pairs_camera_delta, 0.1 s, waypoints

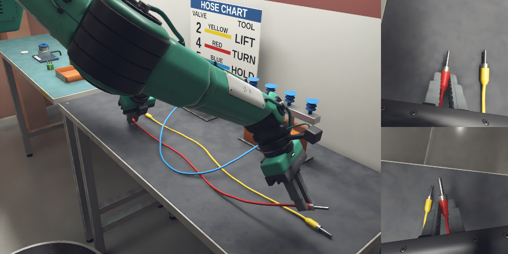R 235 156 748, 44 89 13, -56 38 -73, 14. L -199 -29 1236, -29 57 77, 82 -27 50, 14. Base. Camera 581, 0 -88 -47

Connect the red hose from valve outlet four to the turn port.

R: position x=+0 y=+0 z=+0 rotation rx=+0.0 ry=+0.2 rz=+0.1 grip=-13 | L: position x=+10 y=-27 z=-14 rotation rx=+0.0 ry=+6.2 rz=+3.3 grip=-14 | base forward=+1 left=+0 turn_left=+0.0
